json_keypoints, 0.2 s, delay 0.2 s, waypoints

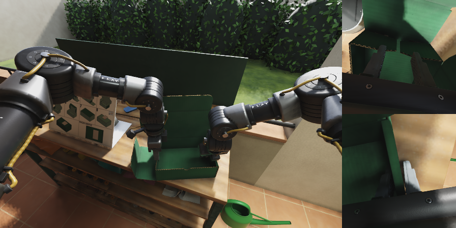R 556 -151 884, 40 -7 -92, 12 -99 12, 17. L 511 83 946, 1 0 -100, 100 10 1, 45. Base. Head 3 39. Camera 131 6 1455, 78 4 -63, 5 -100 0
{"right": {"points": [508.3, -143.3, 993.5, 553.6, -133.0, 881.2, 557.9, -169.8, 885.8]}, "left": {"points": [509.3, 83.9, 1065.7, 543.0, 86.7, 946.0, 478.1, 80.3, 945.4]}, "base": [0.0, 0.0, 0.000], "head": [0.050, 0.680]}

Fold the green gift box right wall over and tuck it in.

{"right": {"points": [508.4, -147.1, 974.8, 558.5, -138.1, 864.7, 562.4, -173.7, 869.4]}, "left": {"points": [488.6, 104.8, 1102.6, 548.9, 97.5, 989.3, 457.6, 105.3, 977.8]}, "base": [0.2, 0.0, 0.001], "head": [0.048, 0.680]}
